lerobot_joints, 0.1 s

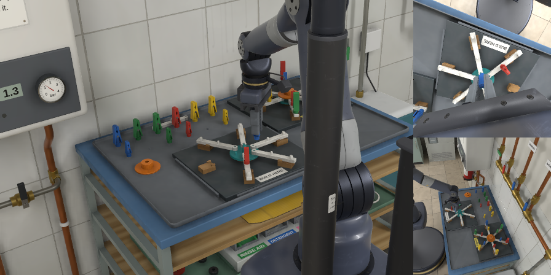R joints 12 22 95 0 63 -49, 445 -83 113, 0 0 -100, -60 80 0, 11. Torso joints 491. Base. Camera -599 648 772, 77 -43 -47, -51 -86 -6
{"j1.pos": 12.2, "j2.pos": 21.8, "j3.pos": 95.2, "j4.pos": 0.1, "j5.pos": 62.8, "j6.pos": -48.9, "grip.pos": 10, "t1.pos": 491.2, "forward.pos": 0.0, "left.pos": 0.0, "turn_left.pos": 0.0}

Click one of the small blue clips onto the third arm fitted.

{"j1.pos": 16.2, "j2.pos": 20.3, "j3.pos": 99.6, "j4.pos": -0.3, "j5.pos": 60.4, "j6.pos": -47.7, "grip.pos": 0, "t1.pos": 491.1, "forward.pos": 0.0, "left.pos": 0.0, "turn_left.pos": 0.0}
